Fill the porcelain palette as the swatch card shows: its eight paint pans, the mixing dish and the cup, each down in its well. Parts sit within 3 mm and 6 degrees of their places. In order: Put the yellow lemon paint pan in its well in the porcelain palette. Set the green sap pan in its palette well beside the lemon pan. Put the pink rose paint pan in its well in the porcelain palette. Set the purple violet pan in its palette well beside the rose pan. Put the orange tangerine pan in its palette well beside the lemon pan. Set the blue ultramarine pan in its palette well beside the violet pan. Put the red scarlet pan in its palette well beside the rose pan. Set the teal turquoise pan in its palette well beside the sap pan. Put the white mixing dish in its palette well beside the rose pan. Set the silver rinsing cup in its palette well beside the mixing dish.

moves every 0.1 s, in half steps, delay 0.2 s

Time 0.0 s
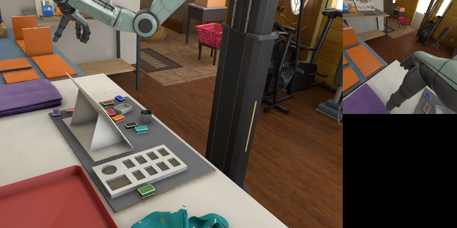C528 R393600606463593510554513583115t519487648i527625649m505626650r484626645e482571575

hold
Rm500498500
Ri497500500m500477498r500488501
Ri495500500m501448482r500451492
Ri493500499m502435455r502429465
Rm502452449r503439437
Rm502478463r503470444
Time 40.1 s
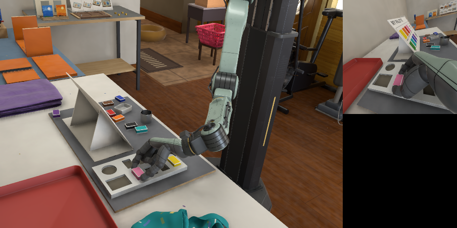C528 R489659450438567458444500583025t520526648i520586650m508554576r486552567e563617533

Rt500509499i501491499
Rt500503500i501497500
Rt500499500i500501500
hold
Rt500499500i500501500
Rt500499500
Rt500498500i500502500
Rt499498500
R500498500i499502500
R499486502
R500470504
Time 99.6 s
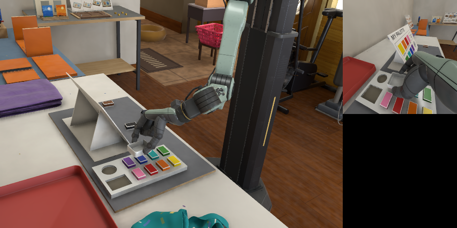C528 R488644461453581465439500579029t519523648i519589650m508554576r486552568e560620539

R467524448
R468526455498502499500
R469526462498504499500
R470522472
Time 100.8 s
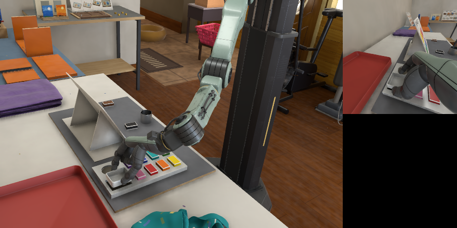C528 R475655440452581467443500582029t519523648i519589650m508554576r486552568e550598516

R500508500
R500510500
R500512500
R500512500
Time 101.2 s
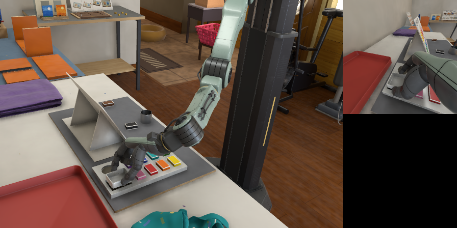C528 R475656440452581467443500582029t519523648i519589650m508554576r486552568e550597516

R499508502
hold
hold
Rt500510499i502491499
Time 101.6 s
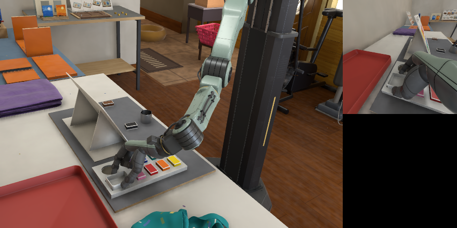C528 R475658440452581467443500582029t519523648i519589650m508554576r486552568e550596515

Rt500503500i501497500
Rt500499500i500501500
R500500500
Ri500501500
Rt500499500i500501500
Rt500497500i500503500
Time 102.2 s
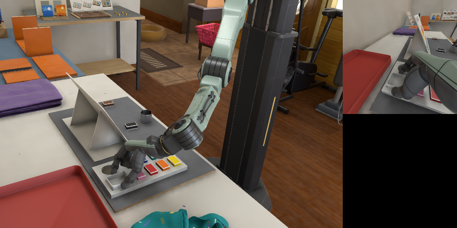C528 R475658440452581467443500582032t519521649i519590650m508554576r486552568e550597515

Rt500493500i500507500m500499504r500499503
Rt500491500i500509500m500499508r500499506
Rt500494500m500498509r500499506
Ri500503500m500500507r500499507
Rm500500505r500499505
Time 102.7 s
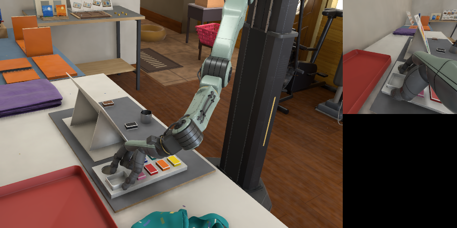C528 R475658440452581467443500582042t519514649i519598650m508552582r487551572e550596515

R502498501m500501504r500498505
R505488503
R509476509500502500500
R519476524499504502500
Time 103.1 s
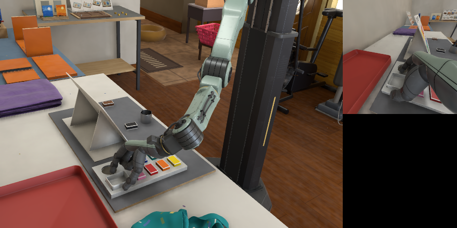C528 R475658440452581467443500582045t519512649i519600650m508552589r487549578e550597516

R530482537498504503500
R534486551498504503500
R529484562498506503500
R527486570497506505500
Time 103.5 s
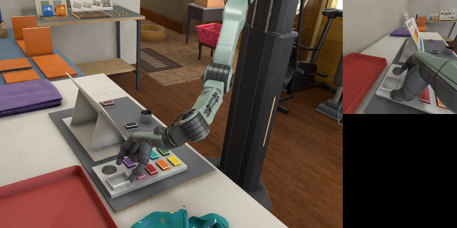C528 R480653446450580467445500583045t519512649i519600650m508553589r487548579e554605522

R524488580497506505500
R522488592499508506500
R520488600499508506500
R515488605499508506500
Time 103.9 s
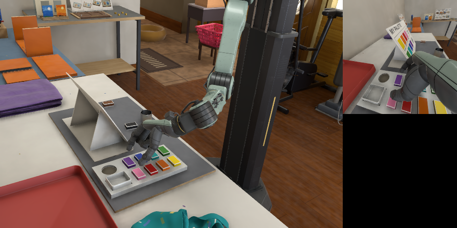C528 R486649463446578467448501586045t519512649i519600650m508553589r487548579e559618536

R510490609498510508500
R508492610498510508500
R506494609499510506500
R505496610499510506500
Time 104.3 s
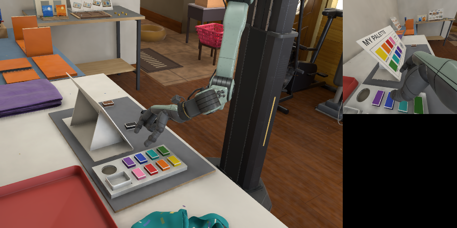C528 R489647486441574469453500588045t519512649i519600650m508553589r487548579e565629555

R502498611498510508500
R500500610498510508500
R499502609498510508500
R497504608499508506500
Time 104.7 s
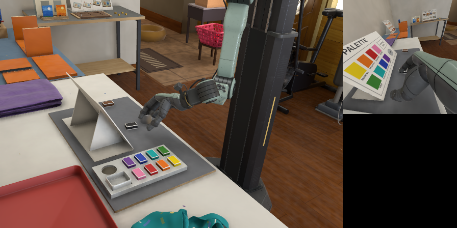C528 R490645510436571471459500591045t519512649i519600650m508553589r487548579e570635574

R496508601499508506500
R498512590499508506500
R500514571499508506500
R500518550
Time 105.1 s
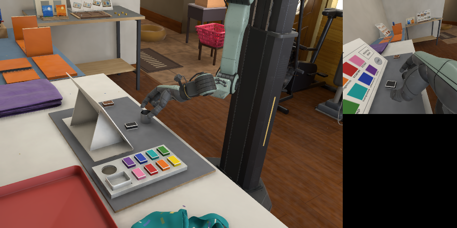C528 R489646533431568473464501593045t519512649i519600650m508553589r487548579e577637593

R500516530
R500508512
R499504502
hold
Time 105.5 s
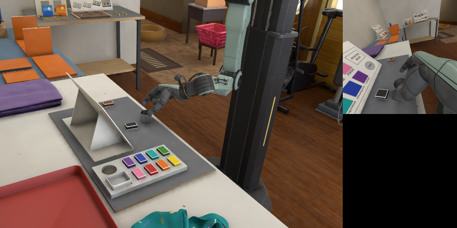C528 R489650543429566474466500594045t519512649i519600650m508553589r487548579e582636602

R500500500
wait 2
R500524500t500504500i500497500
R500546500t500507500i500493500
R500536500499502502500t500510500i500490500
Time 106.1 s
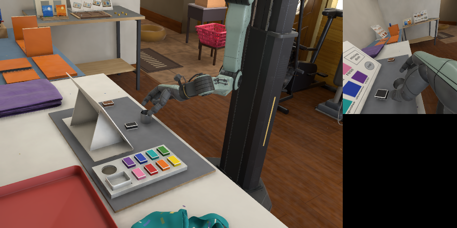C528 R489650543429566475467500594045t519512649i519600650m508553589r487548579e582636603

Rt500511500i500489500
R501502498t500510500i500494500
Rt500502500i500496500
Rt500506499i501492499m500500497r500500497
